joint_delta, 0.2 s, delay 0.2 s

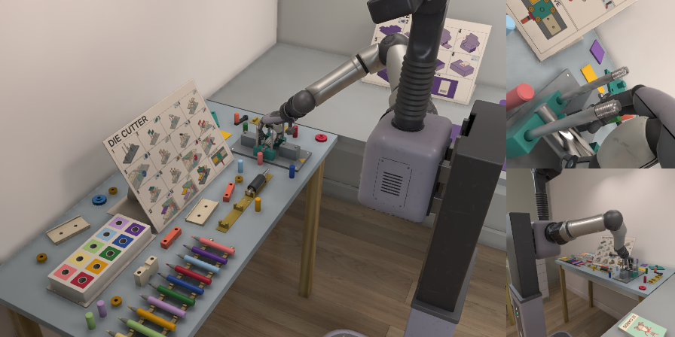R joints 126 65 25 110 -142 -34 75, 518 -300 62, 10 -12 -99, 99 1 10, 34, tips 12 16 104, 20 62 106, 5 63 105, -8 34 54. Torso joints 766. Base. Camera -113 1022 1007, 37 -72 -59, -89 -46 0

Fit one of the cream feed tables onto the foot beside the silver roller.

R674502446542672455366511t500492500i500509500m500508500r500500501 B500500500
